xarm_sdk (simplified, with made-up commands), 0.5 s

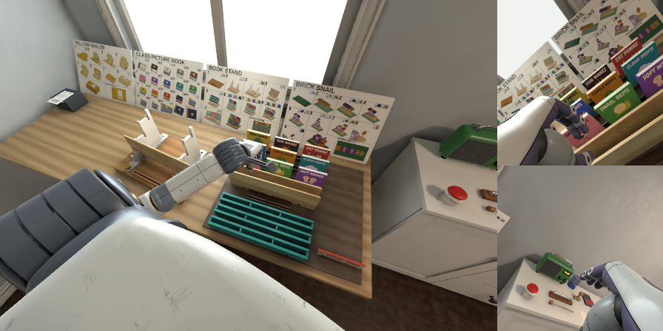R 501 -405 378, 53 0 -85, 85 0 53, 96, tips 15 -12 123, 21 106 124, 4 106 125, -13 107 122, -28 104 102. L 469 290 190, 11 3 -99, -96 -26 -12, 22, tips 15 -28 125, 24 -65 125, 7 -66 125, -10 -40 66, -22 -39 60. Base. Head 37 52. Camera 110 45 751, 49 36 -79, 60 -80 0
right.set_servo_cartesian([501.3, -404.9, 377.6, 148.0, 0.2, 90.0])
right.set_gripper_position(850)
right.move_thumb(15.0, -12.1, 123.0)
right.move_index(21.1, 105.7, 124.2)
right.move_middle(4.0, 106.4, 125.3)
right.move_ring(-12.5, 106.8, 121.6)
right.move_little(-28.1, 104.4, 102.2)
left.set_servo_cartesian([469.4, 290.4, 190.2, -173.3, 0.2, -75.0])
left.set_gripper_position(199)
left.move_thumb(14.7, -27.9, 124.6)
left.move_index(23.8, -64.9, 125.0)
left.move_middle(6.7, -65.9, 125.2)
left.move_ring(-9.9, -39.9, 65.8)
left.move_little(-21.6, -39.2, 59.6)
base.move(0.0, 0.0, 0.0)
head.move(36.5, 52.4)

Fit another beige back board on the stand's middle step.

right.set_servo_cartesian([501.4, -404.9, 377.2, 148.0, 0.3, 90.1])
right.move_thumb(14.9, -12.0, 123.1)
right.move_index(21.1, 105.6, 124.2)
right.move_middle(3.9, 106.3, 125.3)
right.move_ring(-12.6, 106.7, 121.6)
left.set_servo_cartesian([494.4, 217.4, 137.5, -172.9, 0.2, -73.6])
left.set_gripper_position(198)
left.move_thumb(14.6, -28.1, 124.6)
left.move_index(23.7, -64.9, 125.0)
left.move_middle(6.7, -66.4, 125.2)
left.move_ring(-9.9, -40.0, 65.3)
left.move_little(-21.4, -39.3, 59.7)
base.move(0.0, 0.2, 0.0)
